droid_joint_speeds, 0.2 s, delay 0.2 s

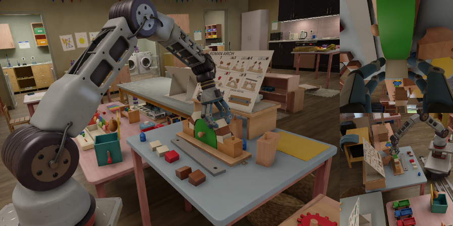R joints 40 43 80 -22 65 27, 734 -471 129, -29 -20 -94, 56 -83 0, 46, tips 18 -30 147, 18 32 146, -18 31 146, -18 -31 146. Torso joints 332. Base. Camera -126 -319 472, 95 5 -31, 2 -100 -9

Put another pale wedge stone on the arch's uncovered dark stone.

[0.00, 0.00, 0.00, 0.00, 0.00, 0.00, 0.52, 0.000, -0.041, 0.000, 0.000, 0.041, 0.000, 0.000, 0.041, 0.000, 0.000, -0.040, 0.000, 0.000, 0.000, 0.000, 0.00]
